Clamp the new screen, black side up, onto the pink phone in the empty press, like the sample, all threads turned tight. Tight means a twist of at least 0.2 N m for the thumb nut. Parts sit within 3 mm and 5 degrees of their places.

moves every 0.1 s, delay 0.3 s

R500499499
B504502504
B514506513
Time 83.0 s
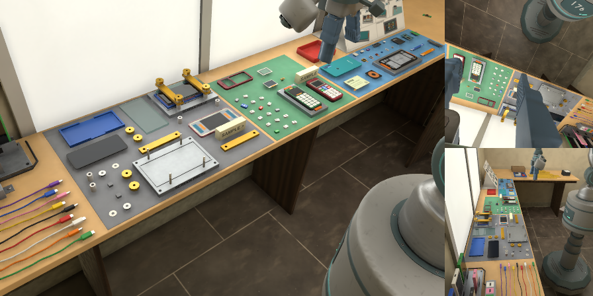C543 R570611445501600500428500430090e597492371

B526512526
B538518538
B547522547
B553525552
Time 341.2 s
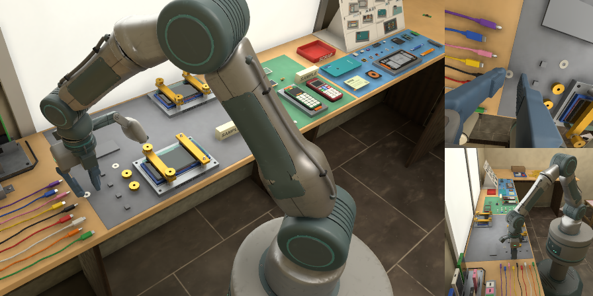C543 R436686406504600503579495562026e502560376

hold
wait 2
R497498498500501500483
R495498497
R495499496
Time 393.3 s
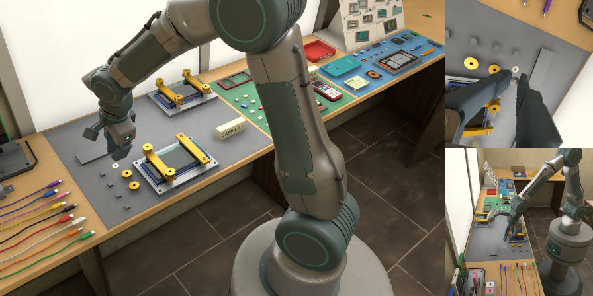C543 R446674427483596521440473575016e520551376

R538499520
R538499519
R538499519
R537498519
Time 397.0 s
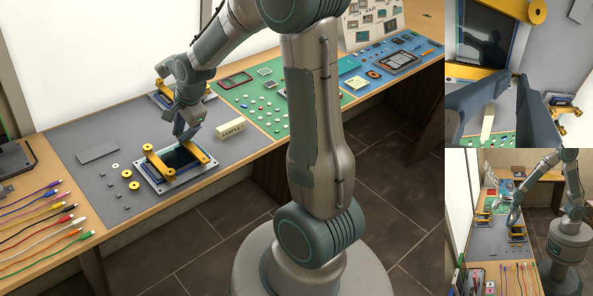C543 R485678451484596521440474576016e535548384

R500499499500500500503
R500499500
hold
hold
hold
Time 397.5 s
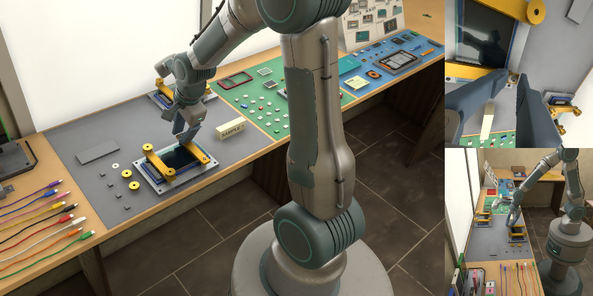C543 R485678451484597521440474576019e535548383

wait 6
R500491499501499500500
R498483497500495500513
R493482492499484499500
R489487487498473498500
R486492484498466498500
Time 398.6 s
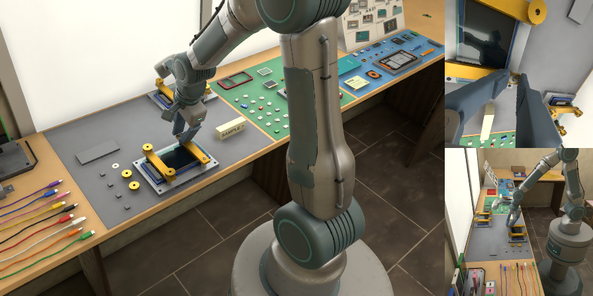C543 R485678451484597520440474576019e535548383

R486497482498463498500
R486499482499462497500
R486499483499463497500
R486499482499463497500
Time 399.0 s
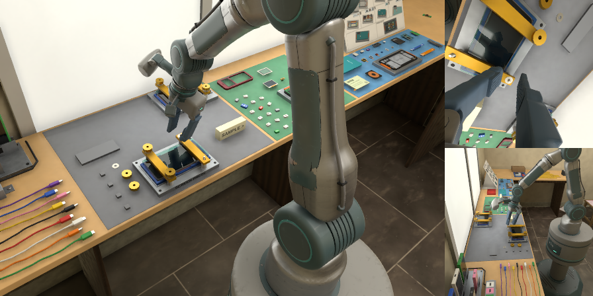C543 R480672447481597512416477550031e537547381

R486499482499463497500
R487499483500463497500
R487499484501463497500
R488499483501463497500
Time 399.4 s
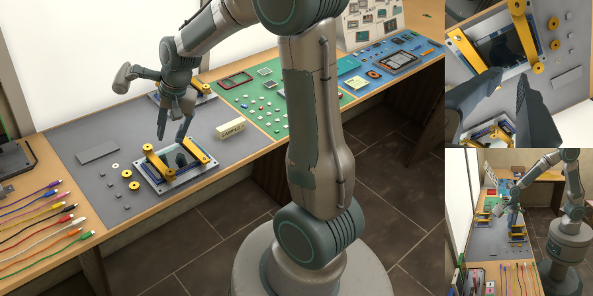C543 R475672439483598500402483497031e533548382

R487499483501463498500
R487499484502463498500
R487499484502463498500
R487498484503463498500
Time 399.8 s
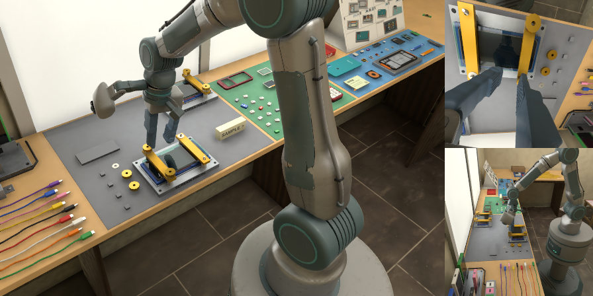C543 R470672433489599494414487451031e529549382

R488499484503463499500
R488499485503463499500
R487500485503463499500
R487505486503465500500
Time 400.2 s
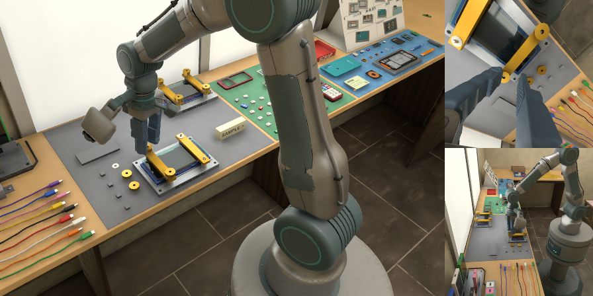C543 R464672426496600493454492412031e524550381

R488512487502468501500
R491521490502476501500
R494526494501485501500
R498520497500493500500
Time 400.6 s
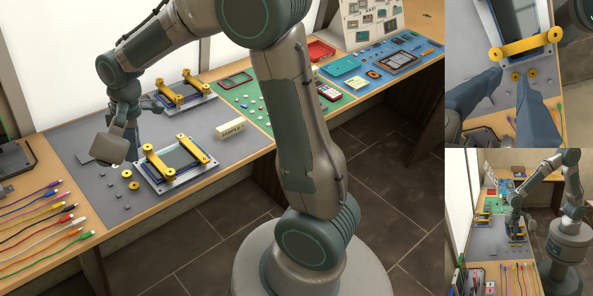C543 R459672419501600497508497400031e521551378

R500510499
R501502499
hold
hold
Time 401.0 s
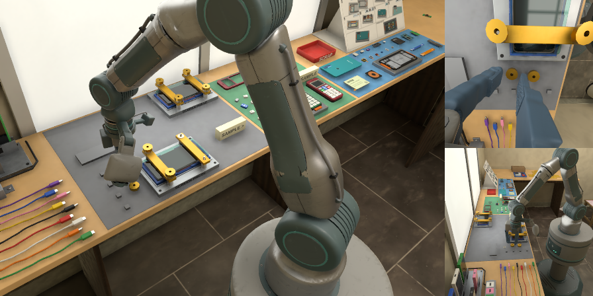C543 R455682416501600499539499408031e515554379

hold
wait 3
R501501501
R501503502501499500500
R501506501
